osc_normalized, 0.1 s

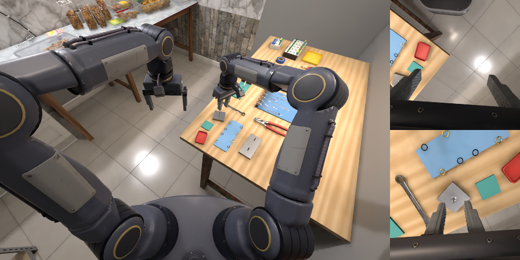R 577 -124 104, -1 0 -100, -54 84 0, 30. L 433 106 248, 0 0 -100, 0 100 0, 110. Camera 46 1 660, 57 1 -82, 2 -100 0

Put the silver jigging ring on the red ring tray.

[0.024, 0.011, -0.038, -0.002, 0.006, 0.045, 0.46, 0.000, 0.000, 0.000, 0.000, 0.000, 0.000, -1.00]
